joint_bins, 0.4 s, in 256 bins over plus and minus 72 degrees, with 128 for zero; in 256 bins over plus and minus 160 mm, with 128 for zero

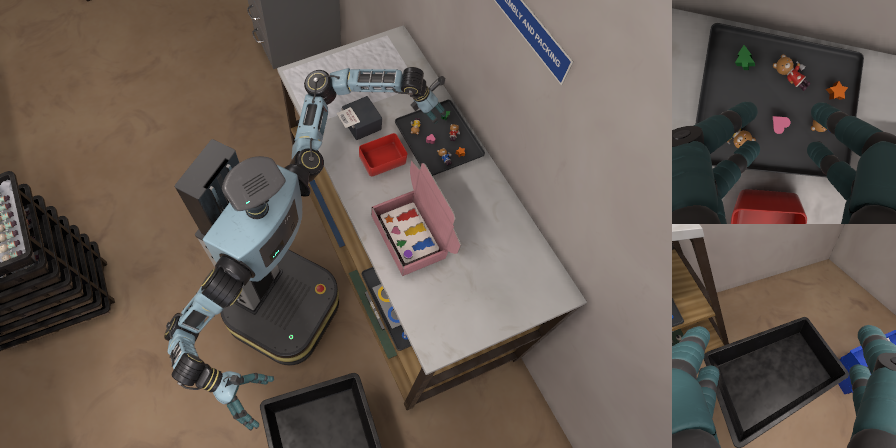R joints -29 25 79 141 88 -89 58, 317 -444 937, 84 13 -53, 27 -94 20, 112, tips 19 -66 131, 19 66 131, -19 66 131, -19 -66 131. L joints 67 118 -55 97 -91 79 -45, 323 673 961, 31 33 -89, 86 -50 12, 41, tips 19 29 131, 19 -29 131, -19 -29 132, -19 28 131. Torso joints 543. Base. Camera 668 -530 2519, -25 38 -89, 87 49 -3

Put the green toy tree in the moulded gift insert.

128 128 128 128 128 128 128 255 128 128 128 128 128 128 128 128 128 128 128 128 121 106 128 81 126 120 105 93 128 128 128 128 128 128 128 128 128 128 128 128 128 128 128 128
